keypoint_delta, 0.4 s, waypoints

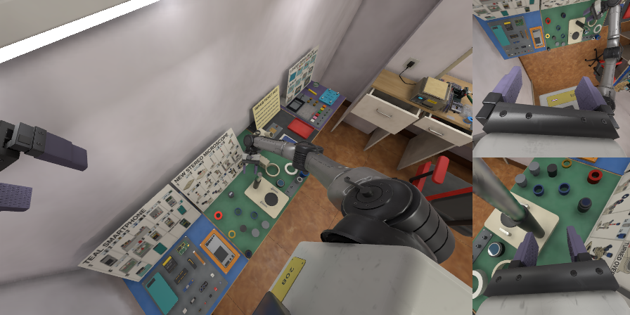R 77 834 339, -6 61 -79, -100 -3 5, 52. L -277 218 79, 27 96 5, 82 -26 50, 94. Base. Camera 971, 0 89 46, 100 0 0

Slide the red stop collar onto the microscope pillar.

R391515392488505496470501513 L500500500
